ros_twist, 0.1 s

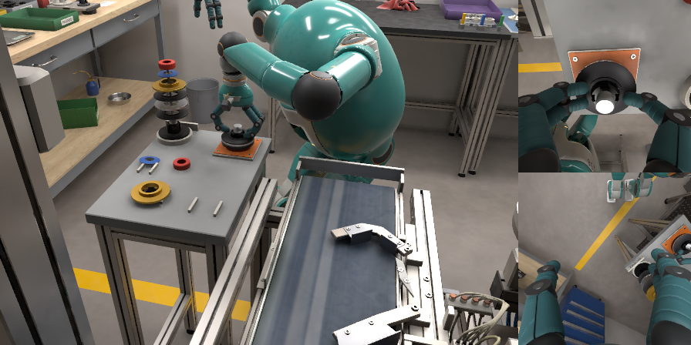R 317 -194 272, 0 0 -100, 0 100 0, 126, tips 0 -75 146, 12 74 147, -12 74 147. L 376 129 44, -3 -1 -100, 67 -74 -2, 44, tips 0 32 130, 12 -28 131, -12 -29 131. Base. Camera 831 1094 597, -40 -75 -53, -88 47 0

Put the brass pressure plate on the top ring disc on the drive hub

right_twist: {linear: {x: 0.000, y: 0.000, z: 0.000}, angular: {x: 0.00, y: 0.00, z: 0.00}}
right_gripper: {position: 0.126}
right_thumb: {thumb_x: 0.000, thumb_y: 0.000, thumb_z: 0.000}
right_index: {index_x: 0.000, index_y: 0.000, index_z: 0.000}
right_middle: {middle_x: 0.000, middle_y: 0.000, middle_z: 0.000}
left_twist: {linear: {x: 0.040, y: 0.014, z: 0.120}, angular: {x: 0.00, y: 0.00, z: 0.00}}
left_gripper: {position: 0.055}
left_thumb: {thumb_x: 0.000, thumb_y: 0.006, thumb_z: 0.015}
left_index: {index_x: 0.000, index_y: -0.014, index_z: 0.020}
left_middle: {middle_x: 0.000, middle_y: -0.016, middle_z: 0.020}
cmd_vel: {linear: {x: 0.000, y: 0.000}, angular: {z: 0.00}}
